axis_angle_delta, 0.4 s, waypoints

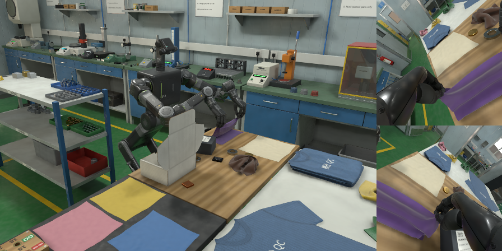R 515 30 939, 0 0 -100, 100 1 0, 0, tips 16 49 120, 23 56 125, 3 55 125, -13 50 122, -28 51 109. L 514 248 938, 0 0 -100, -100 -1 0, 0, tips 12 -43 124, 21 -48 125, 1 -51 125, -13 -47 122, -28 -49 109. Base. Camera 1576 -1503 1659, -61 70 -36, 75 66 1

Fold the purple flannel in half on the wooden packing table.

right position: -0.3 0.0 0.4; rotation: 0.13 0.93 -0.34 0.1; thumb: 0.4 2.7 -1.8; index: -0.3 -2.3 -1.1; middle: 0.2 -1.1 -0.5; ring: 0.0 0.0 0.0; little: 0.0 0.0 0.0
left position: -0.4 0.0 0.4; rotation: -0.02 1.00 -0.08 0.2; thumb: 0.9 -4.0 -2.5; index: -0.4 2.4 -1.4; middle: 0.3 1.2 -0.7; ring: 0.0 0.0 0.0; little: 0.0 -0.1 0.0
base: 0.0 0.0 0.0
